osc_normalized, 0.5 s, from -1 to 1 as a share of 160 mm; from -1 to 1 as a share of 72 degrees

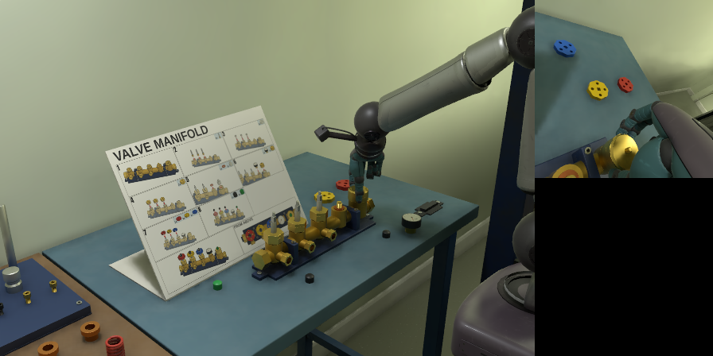R 503 -50 84, 1 0 -100, 63 -78 1, 39, tips 12 19 124, 24 72 125, 6 74 126, -10 43 56, -22 42 51. Base. Camera -217 966 632, 65 -65 -38, -71 -70 -1

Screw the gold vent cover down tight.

[0.000, -0.005, 0.086, 0.000, 0.000, 0.000, 0.01, -0.066, -0.238, 0.064, 0.012, 0.134, 0.027, 0.002, 0.152, 0.042, 0.000, 0.000, 0.000, 0.000, 0.000, 0.000, 0.000, 0.000, 0.000]
